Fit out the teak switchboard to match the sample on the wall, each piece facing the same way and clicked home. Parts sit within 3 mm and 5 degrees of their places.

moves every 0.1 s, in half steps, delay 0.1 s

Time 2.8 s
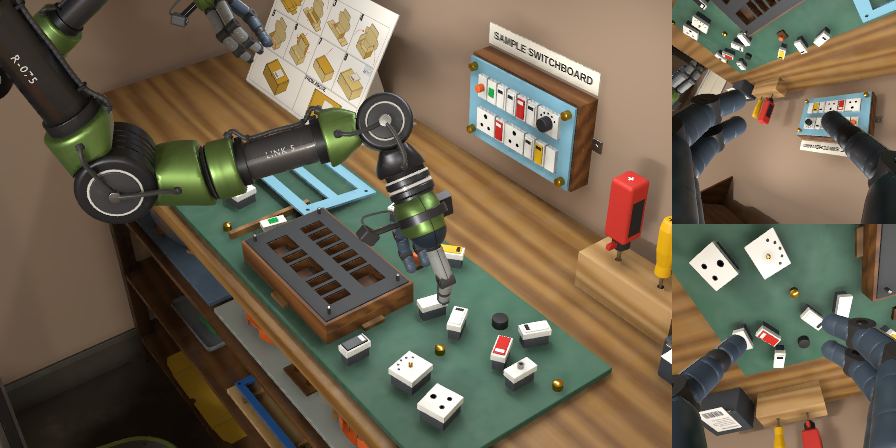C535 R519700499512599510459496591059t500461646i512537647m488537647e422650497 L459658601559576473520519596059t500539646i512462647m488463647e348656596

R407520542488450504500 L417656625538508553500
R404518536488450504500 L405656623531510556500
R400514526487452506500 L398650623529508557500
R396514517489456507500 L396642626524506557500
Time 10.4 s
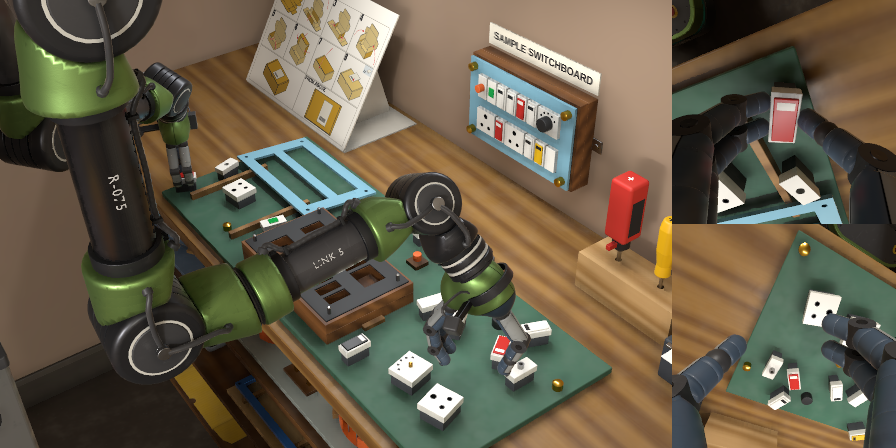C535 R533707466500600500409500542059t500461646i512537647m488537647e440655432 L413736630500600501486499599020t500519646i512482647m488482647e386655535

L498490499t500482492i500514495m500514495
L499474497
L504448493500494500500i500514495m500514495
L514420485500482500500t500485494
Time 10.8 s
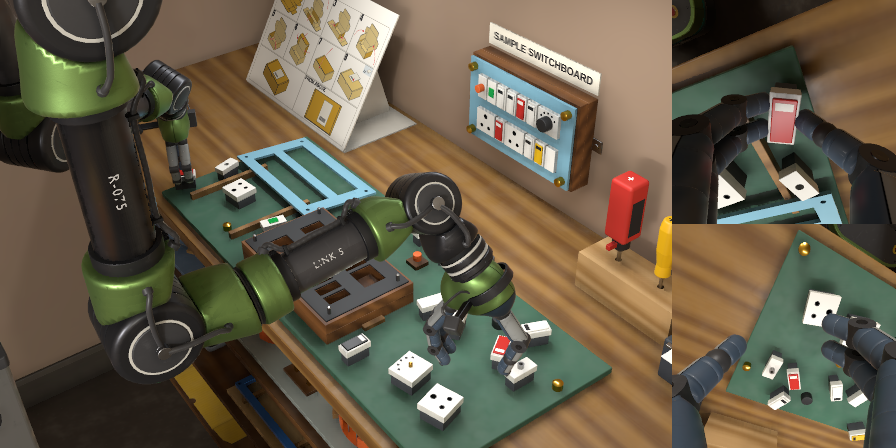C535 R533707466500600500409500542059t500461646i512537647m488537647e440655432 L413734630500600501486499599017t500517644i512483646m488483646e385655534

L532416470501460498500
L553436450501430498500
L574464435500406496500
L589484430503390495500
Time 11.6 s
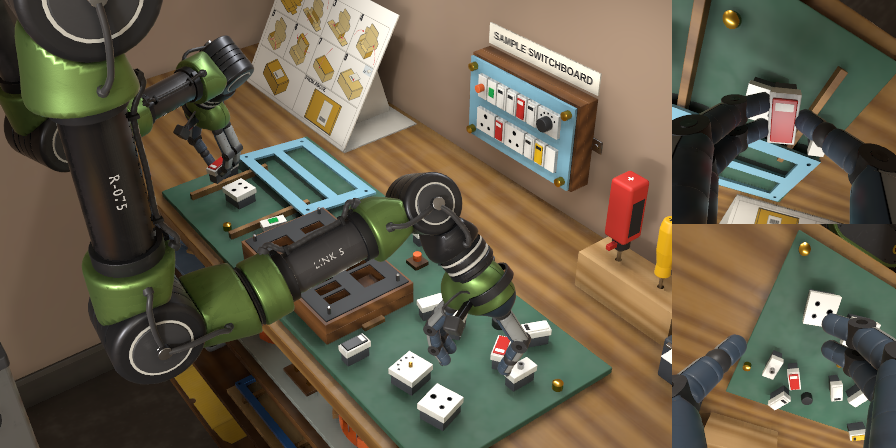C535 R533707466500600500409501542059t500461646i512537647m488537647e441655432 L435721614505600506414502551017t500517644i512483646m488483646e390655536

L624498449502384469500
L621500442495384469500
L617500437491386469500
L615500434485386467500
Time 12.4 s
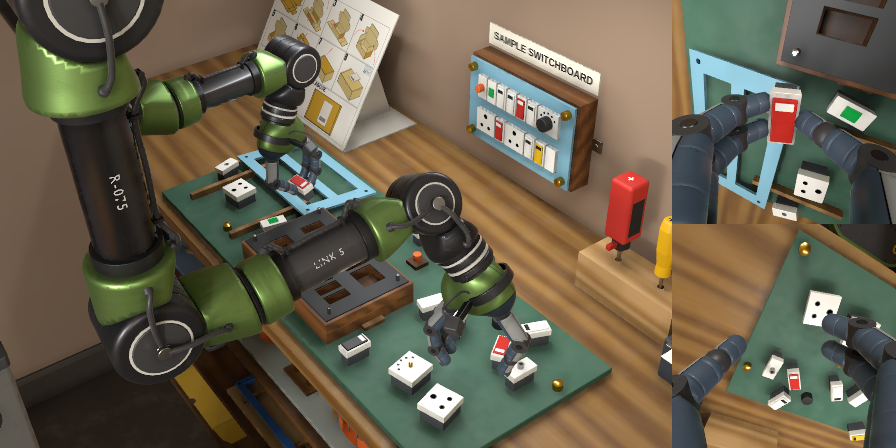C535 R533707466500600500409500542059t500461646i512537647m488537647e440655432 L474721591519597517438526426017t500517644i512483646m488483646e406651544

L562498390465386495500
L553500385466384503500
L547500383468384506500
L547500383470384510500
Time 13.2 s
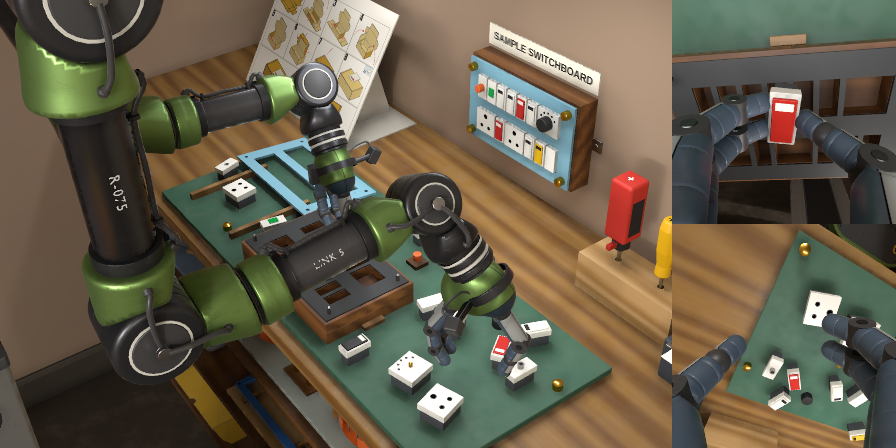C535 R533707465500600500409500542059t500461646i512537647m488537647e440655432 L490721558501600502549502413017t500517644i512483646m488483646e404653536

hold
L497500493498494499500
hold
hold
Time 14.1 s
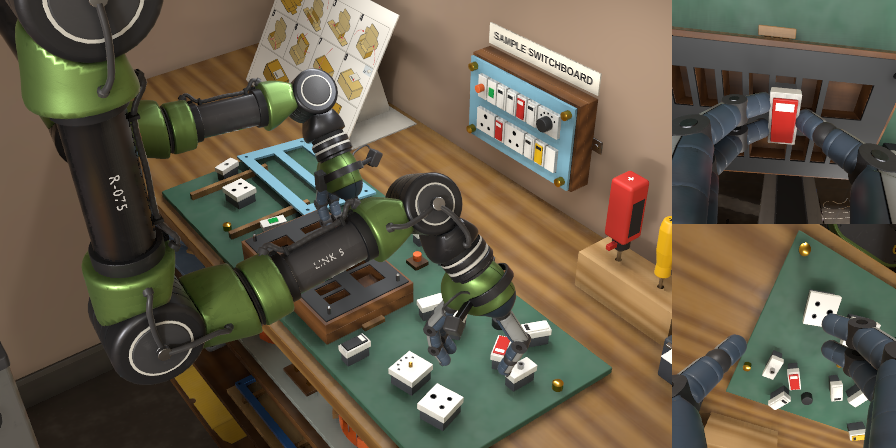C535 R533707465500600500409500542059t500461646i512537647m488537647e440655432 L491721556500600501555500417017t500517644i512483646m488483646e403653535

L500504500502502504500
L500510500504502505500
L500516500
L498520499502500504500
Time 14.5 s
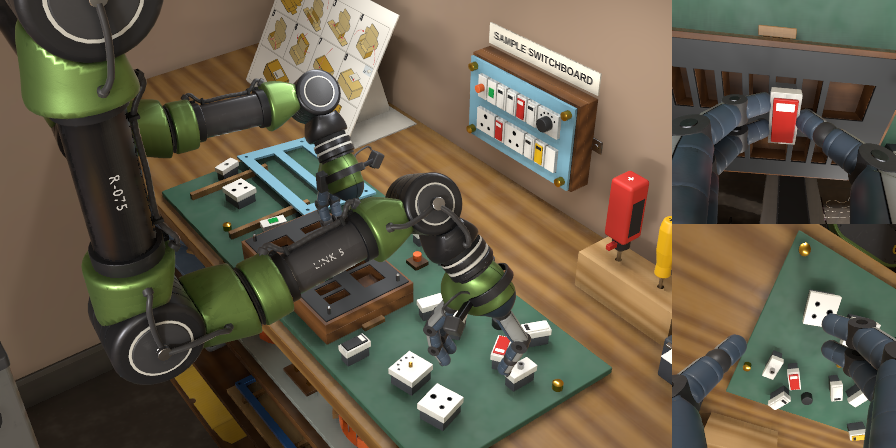C535 R533707466500600500409500542059t500461646i512537647m488537647e440655432 L491722556498600502554502416017t500517644i512483646m488483646e404652536

L498522499
L498516499
L498512499
hold
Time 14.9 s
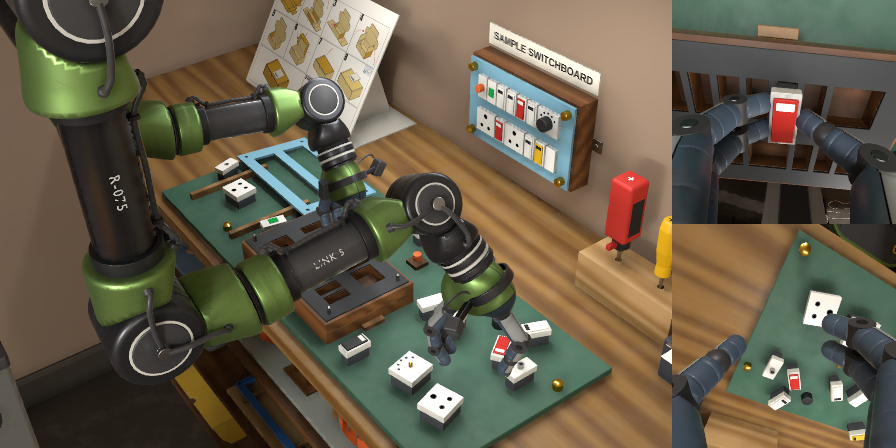C535 R533707465500600500409500542059t500461646i512537647m488537647e440655432 L491726556497600502554504416017t500517644i512483646m488483646e405652536

hold
hold
hold
L497504501t500477490i500520491m500520491
L497510501t500474488i500522490m500523490
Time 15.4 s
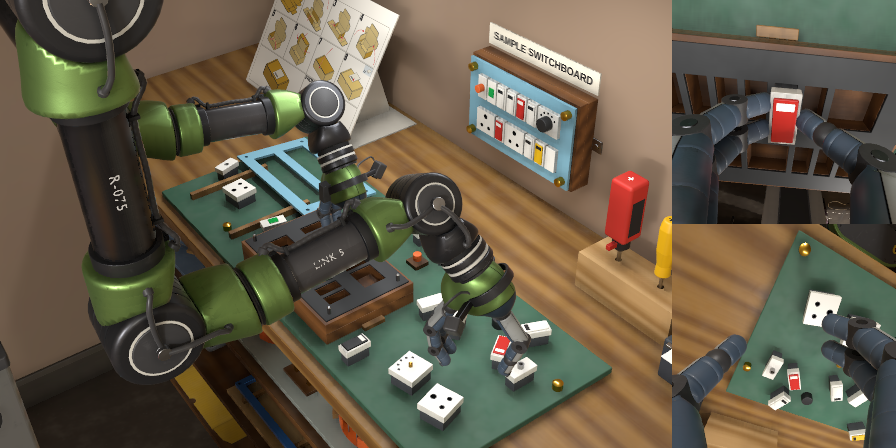C535 R533707465500600500409500542059t500461646i512537647m488537647e440655432 L491726556497600502554504416017t500517644i512483646m488483646e405652536

L497514501t500474487i500523489
L497516501t500480491i500517493m500517493
L497514501t500493498i500506498m500506498
L497512501t500501500i500499500m500499500
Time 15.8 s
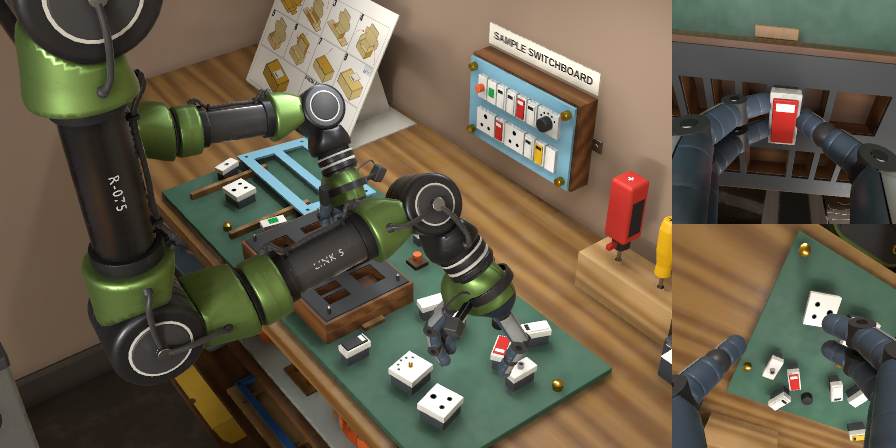C535 R533707465500600500409500542059t500461646i512537647m488537647e440655432 L491728556497600502554504416016t500517644i512483646m488483646e406652536

Lt500502500i500498500m500498500
L497502501t500503500i500497500m500497500
L498484499t500504500i500496500m500496500
L497464501t500505500i500495500m500495500
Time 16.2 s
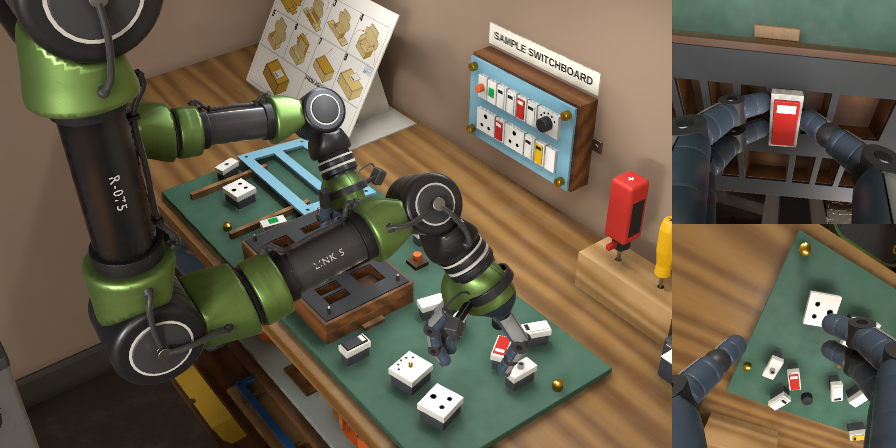C535 R533707465500600500409500542059t500461646i512537647m488537647e440656432 L491729556497600502554504416022t500520645i512481646m488481646e406652536

L491460511499500497500t500504501
L483468520498500496500i500497501
L477482530496500495500m500498501
L477492530
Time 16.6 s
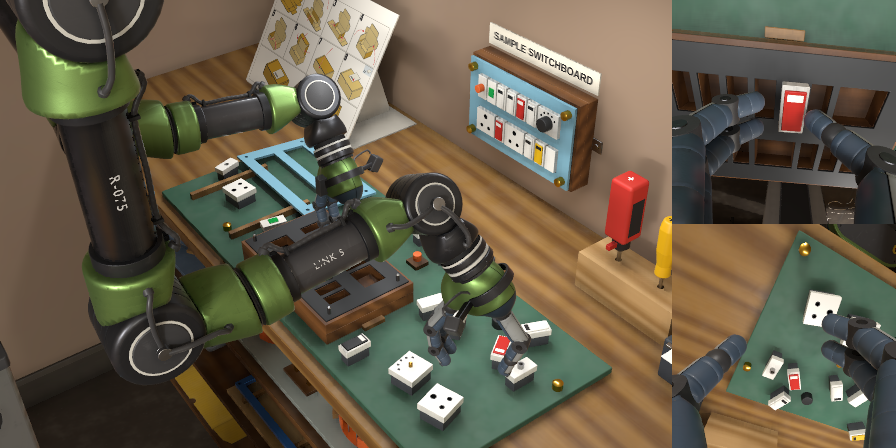C535 R533707465500600500409500542059t500461646i512537647m488537647e440655432 L490724558498600502555502416031t500525645i512476646m488477646e404652536

L483506525497500498500
L490520513
L495530504
L497532501t500501500
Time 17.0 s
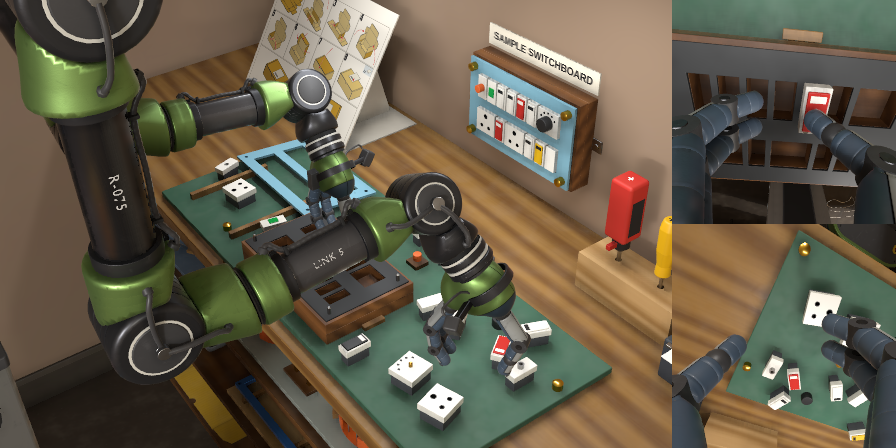C535 R533707465500600500409500542059t500461646i512537647m488537647e440655432 L487725562500600499554499416031t500524645i512476647m488475647e403652537

hold
L498520499t500503501
L497518501t500504502
hold
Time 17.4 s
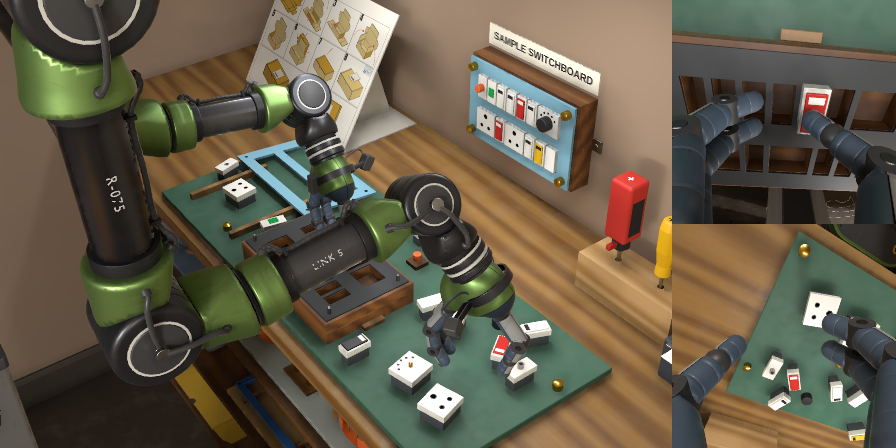C535 R533707465501600500409500542059t500461646i512537647m488537647e441655432 L488727562501600499554499416030t500523644i512476647m488475647e404652538

Lt500505503
Lt500506503
R493504508500504500500t500503500i500498500m500498500 L496508500
R481514519500514500500t500511498i500492499m500492499 L497492501t500507503
R466538538500528500500t500504500i500497500m500497500 L487470511503492502500t500507503
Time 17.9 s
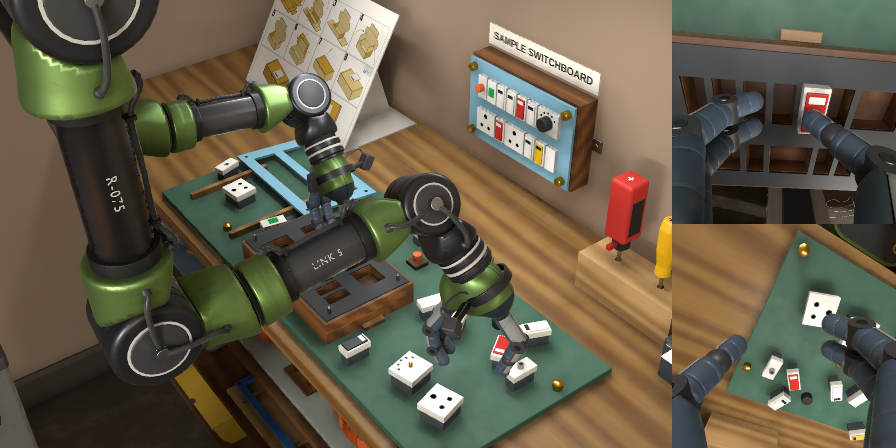C535 R532707466500600500411500545053t500465645i512535647m488535647e440656432 L487726562500600499554499416031t500524645i512476647m488475647e403652537

R448572555500542500500t500512497i500490498m500490498 L473446526503482502500
R445598553502542501500t500496500i500502500m500502500 L447418552502464501500t500501500
R458606535502530501500t500496501 L419400580502444501500t500497499
R476586516 L399406602500430500500
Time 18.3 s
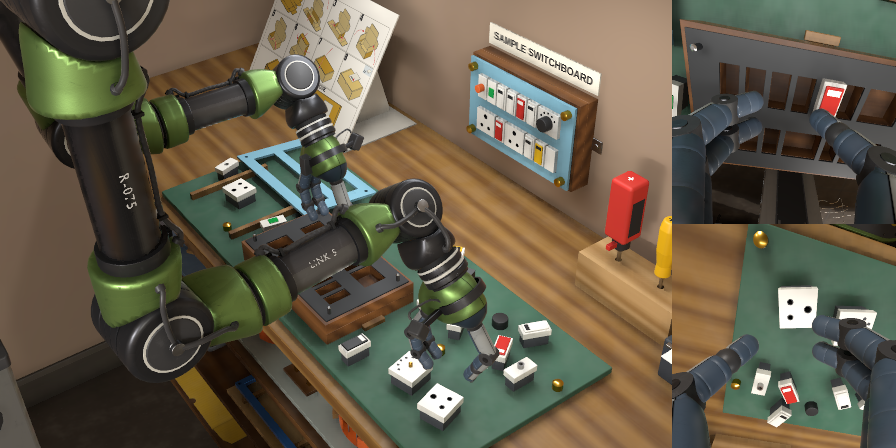C535 R525719474500600500421500561044t500469644i512531646m488531646e441656433 L483718567500600500564500423036t500529647i512476647m488475647e399654536

R490554505500506500500t500497501 L388432612502422501500t500497499
R496526502 L385462617502418501500
L387484618502418501500
L387494618502418501500
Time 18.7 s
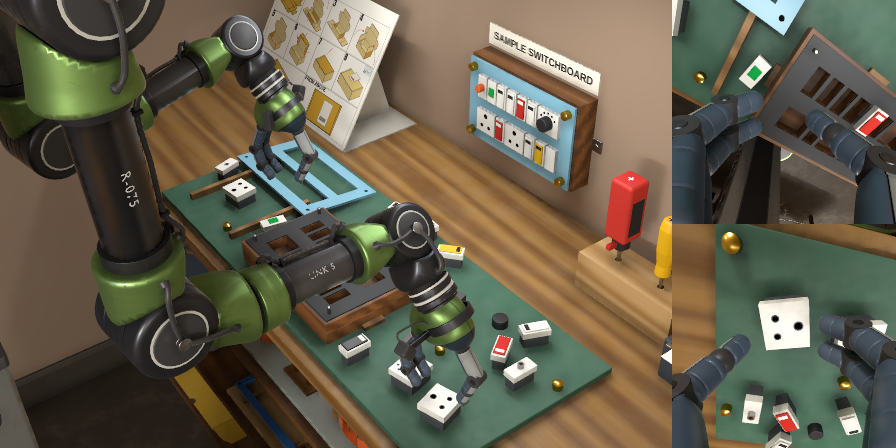C535 R523728475500600500424500565052t500465646i512534646m488534646e443656434 L465707586500600500591500458033t500526646i512476647m488475647e389655532

L387498618502418501500
L391500612502422501500
L403500598502432501500
L427500575502448501500
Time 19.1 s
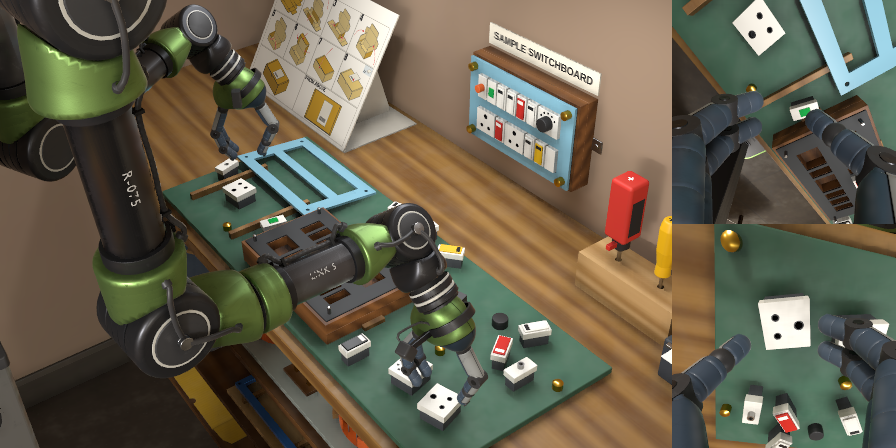C535 R523728475500600500424500565052t500465646i512534646m488534646e443655434 L445706607500600499600500506033t500526646i512476647m488475647e385655531

L456500546502468501500
hold
hold
hold
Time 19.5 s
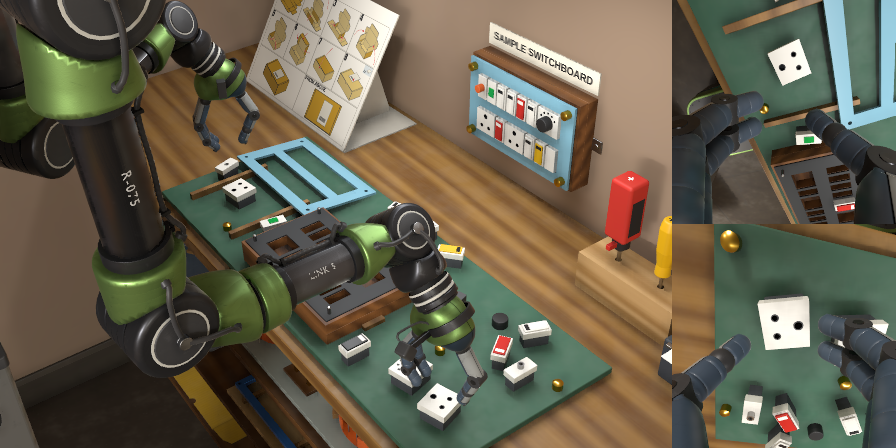C535 R523728475500600500424500565052t500465646i512534646m488534646e443655434 L440706613500600500598500520033t500526646i512476647m488475647e385655531

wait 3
L497498498
hold
L498498496
hold
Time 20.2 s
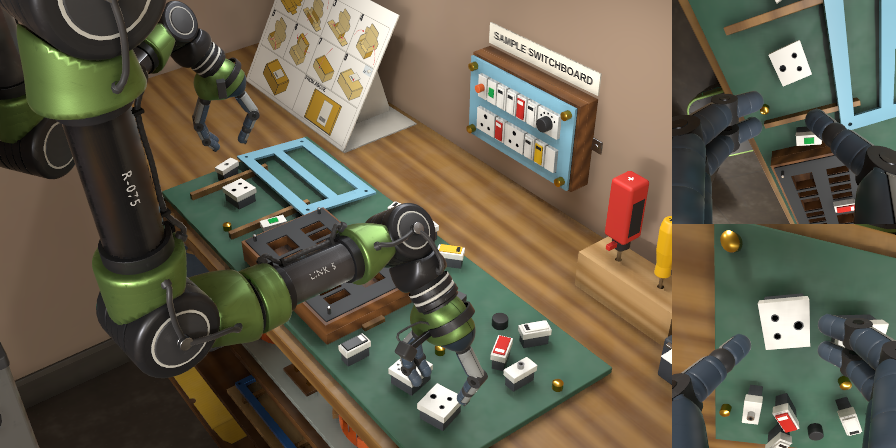C535 R523728475500600500424500565052t500465646i512534646m488534646e443655434 L440706612500600500598500520033t500526646i512476647m488475647e385655531

hold
R497506498
R497516498
R496532500
R498542499
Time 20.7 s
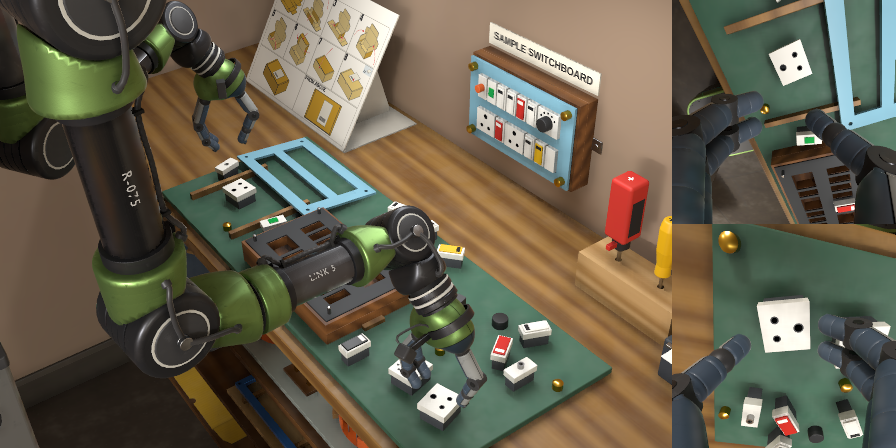C535 R523731475500600500424500565052t500465646i512534646m488534646e444655434 L440706612500600500598500520033t500526646i512476647m488475647e385655531

R498534499
R498522499t500504500i500496500m500496500
Rt500505500
R498504499t500505500i500495500m500495500
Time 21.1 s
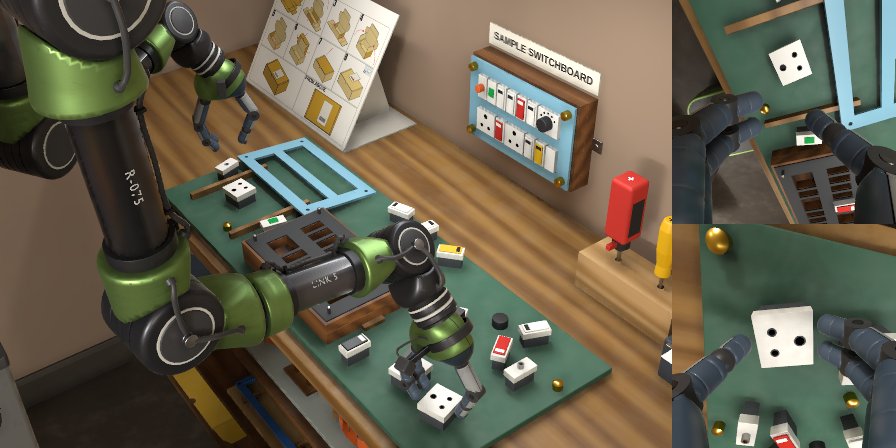C535 R523735476500600500424500565049t500466646i512533646m488533646e444655435 L440706612500600500598500520033t500526646i512476647m488475647e385655531

Rt500505500i500495500m500495500 L498498499
Rt500505500
Rt500501499i500500501m500500501
Rt500507498i500495499m500495499
Rt500514496i500490498m500490498
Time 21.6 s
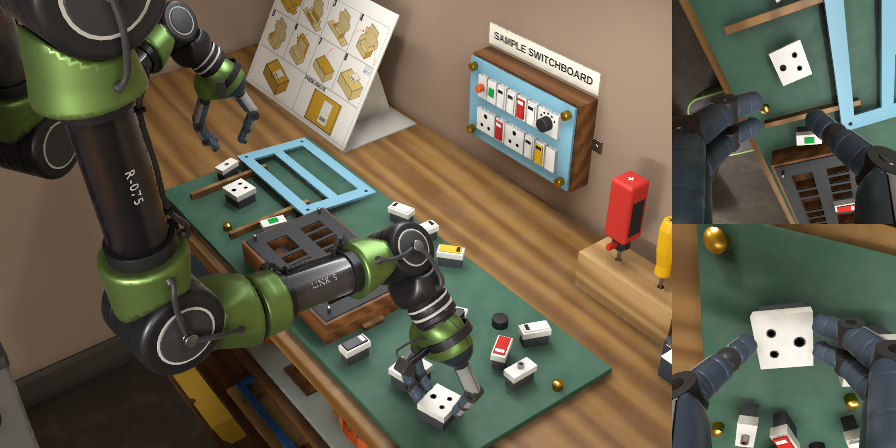C535 R523736476500600500424500565042t500470646i512530647m488530647e445655435 L440706612500600500598500520033t500526646i512476647m488475647e385655531

Rt500519494i500485496m500485496
R499492497
R500476500i500484496m500484496
R498446511504504498500
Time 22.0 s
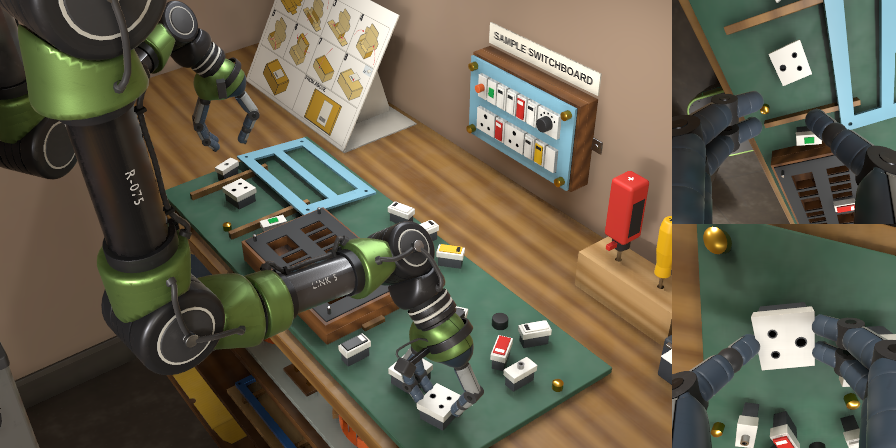C535 R523735476500600500424500565039t500473645i512529647m488529647e445655435 L440706612500600500598500520033t500526646i512476647m488475647e385655531

R494412529506514494500
R482404564510536492500
R464418607516560493500
R449448647522582495500
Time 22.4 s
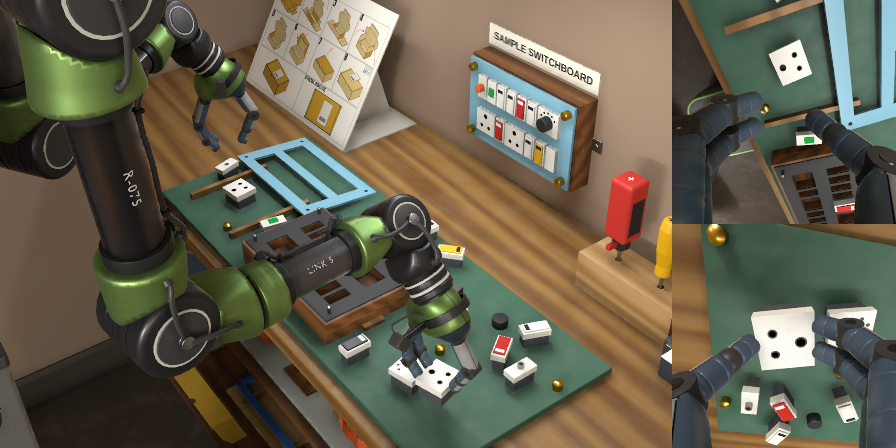C535 R522722482504600504432500573039t500473645i512529647m488529647e445655436 L440706612500600500598500520033t500526646i512476647m488475647e385655531

R441474675530592497500
R436490683532598501500
R428496681531598507500
R419496673529598513500
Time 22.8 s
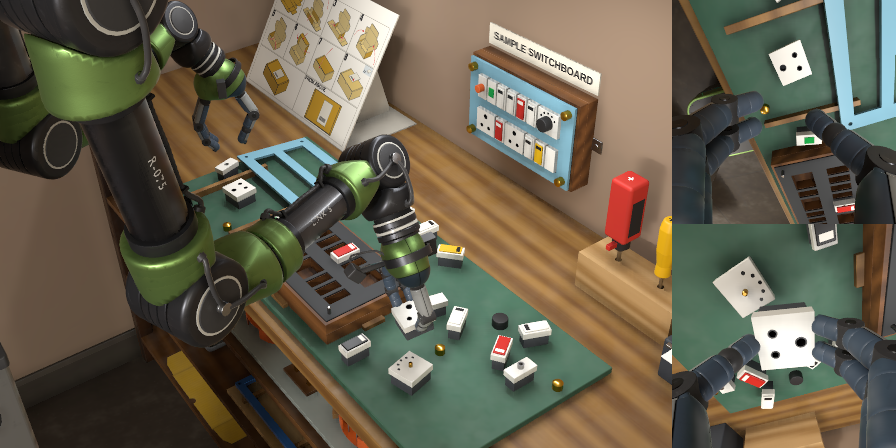C535 R514718506510598515469489594039t500473645i512529647m488529647e451654445 L440706612500600500598500520033t500526646i512476647m488475647e385655531

R413496667528596519500
R407496654523596523500
R397498636515596530500
R387498607498598534500
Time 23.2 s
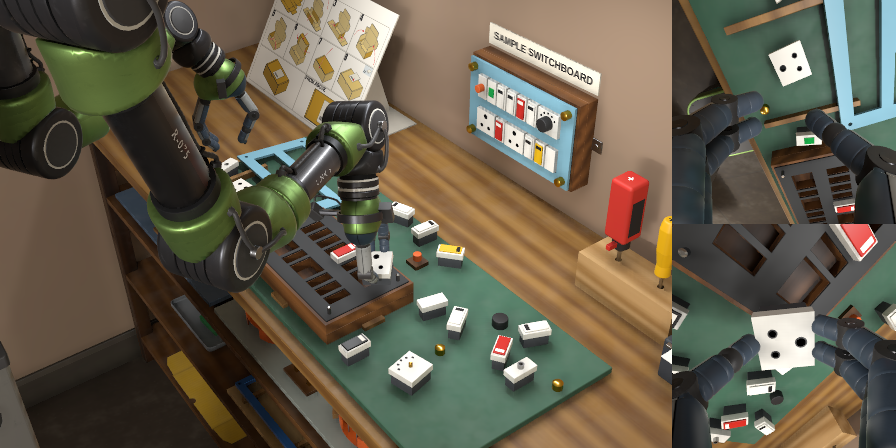C535 R501718535514596524524474594039t500473645i512529647m488529647e457650462 L440706613500600500598500520033t500526646i512476647m488475647e385655531

R378498578483598536500
R386502546472584535500
R408514517469564528500
R439518496474540520500
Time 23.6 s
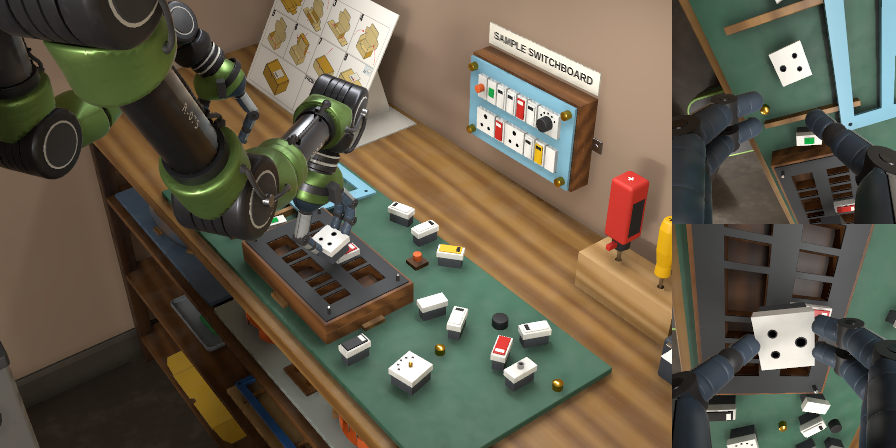C535 R482718550507599512572486568039t500473645i512529647m488529647e459644476 L440706613500600500598500520033t500526646i512476647m488475647e385655531

R467514492
R486506492492508505500
hold
hold
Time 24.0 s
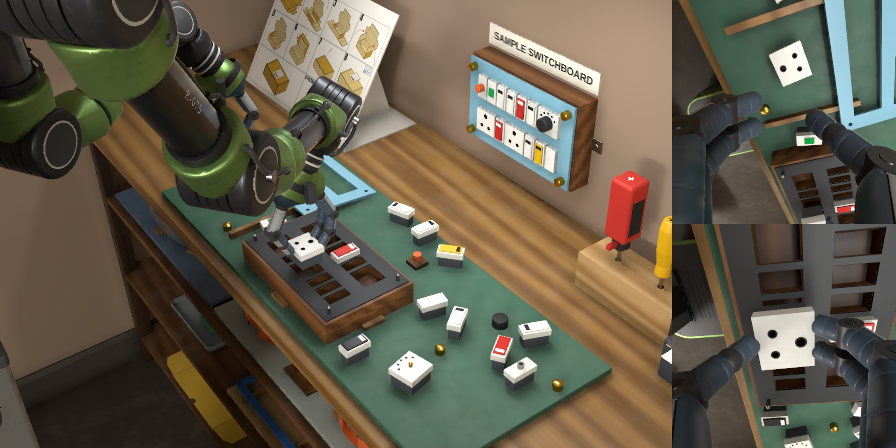C535 R474720550500600500583500555039t500473645i512529647m488529647e460641481 L440706613500600500598500520033t500526646i512476647m488475647e385655531

hold
R499502497503502499500
R502504497505502499500
R503512495
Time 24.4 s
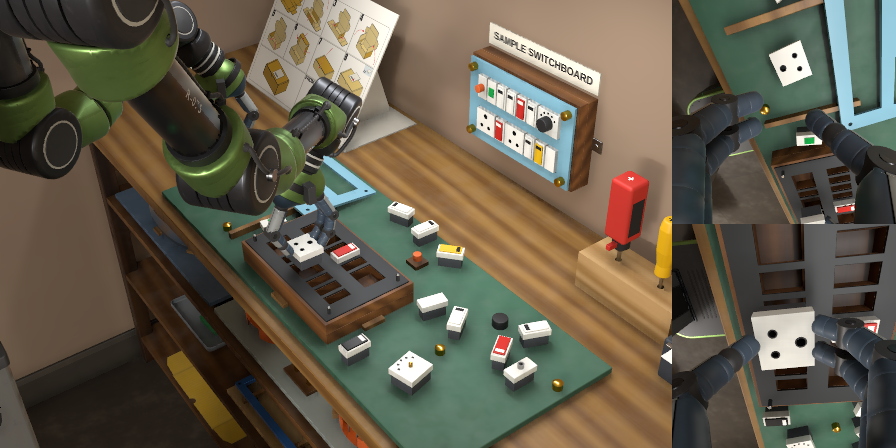C535 R474721550500600501584500554039t500473645i512529647m488529647e460641481 L440706613500600500598500520033t500526646i512476647m488475647e385655531

R503516495505500499500
R500520496504500498500
R499522497t500516496
R499518497
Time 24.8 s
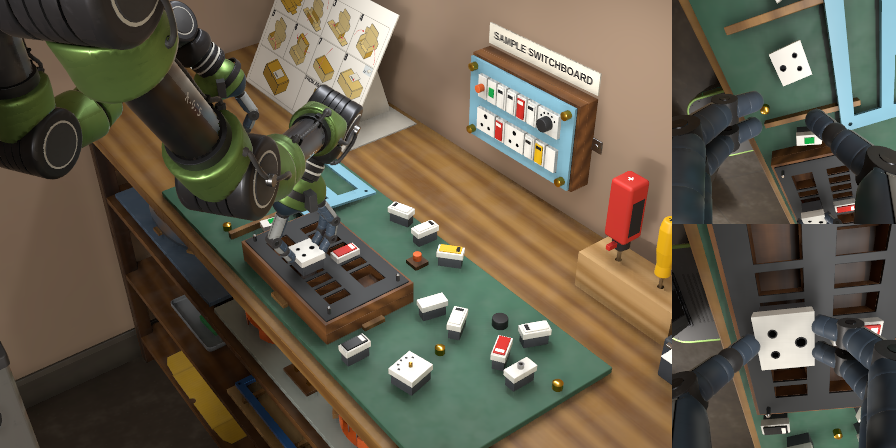C535 R475724549501600503584498554039t500473645i512529647m488529647e460641480 L440706613500600500598500520033t500526646i512476647m488475647e385655531

R498512499
hold
hold
hold
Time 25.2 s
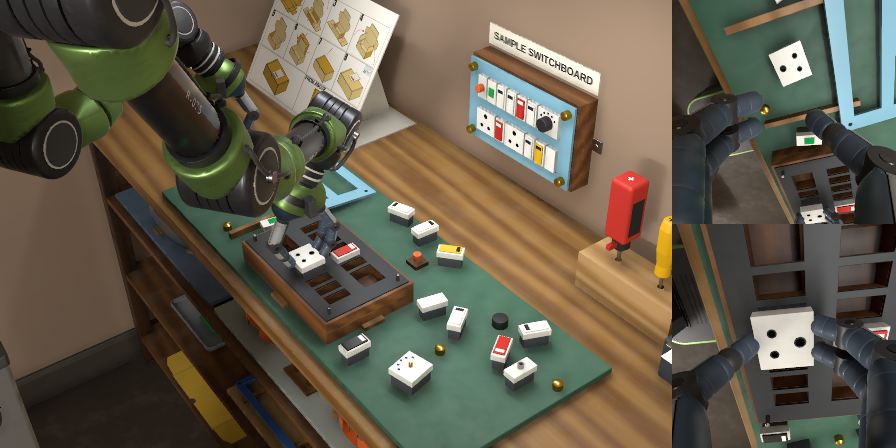C535 R475726549501600503584497554039t500472645i512528646m488528646e460641481 L440706613500600500598500520033t500526646i512476647m488475647e385655531

hold
hold
R500498496
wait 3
R498504496t500521494i500482495m500482495
R498510496t500528490i500476492m500476492
R499514497t500529489i500475491m500475491
R499516497t500522492i500480494m500480494
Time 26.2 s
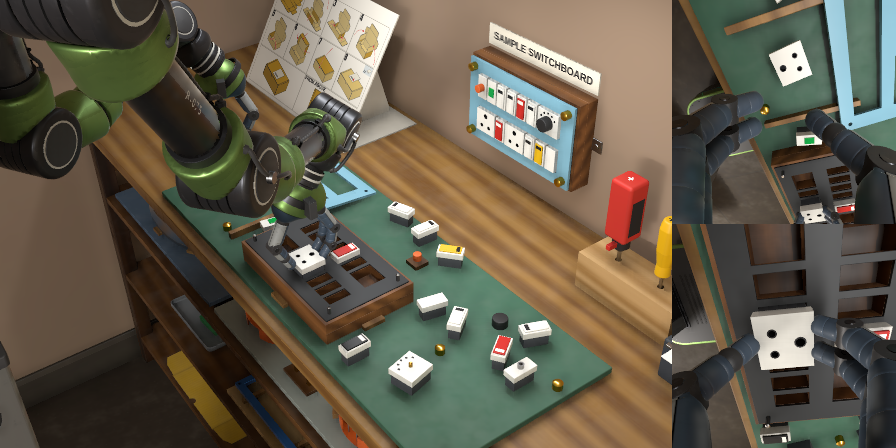C535 R475727549501600503584497554039t500473645i512528646m488528646e460641481 L440706613500600500598500520033t500526646i512476647m488475647e385655531

R499512497t500508498i500493499m500493499
R499508497t500499500i500501500m500501500
Rt500498500i500502500m500502500
R500498496t500497500i500503500m500503500
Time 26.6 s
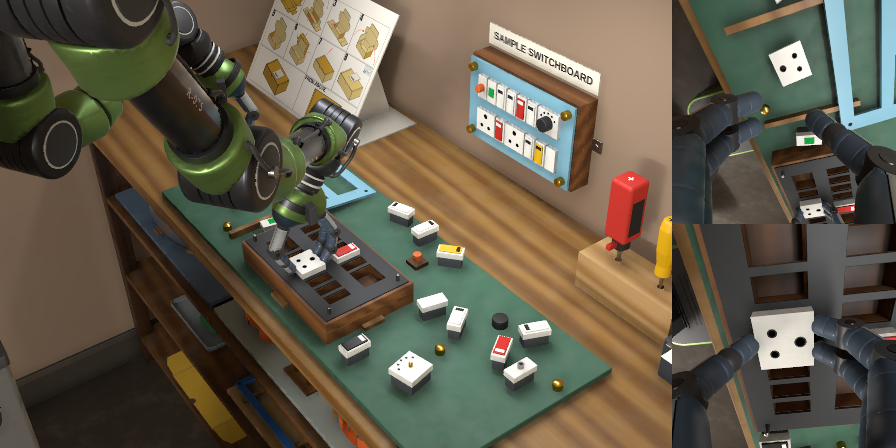C535 R475729549501600503584497554041t500472645i512529647m488529647e460640482 L440706613500600500598500520033t500526646i512476647m488475647e385655531

R499480495t500496500i500504500m500504500
R502464497t500493500i500506500m500506500
R515460507503500495500i500504500m500504500
R529468518504500489500
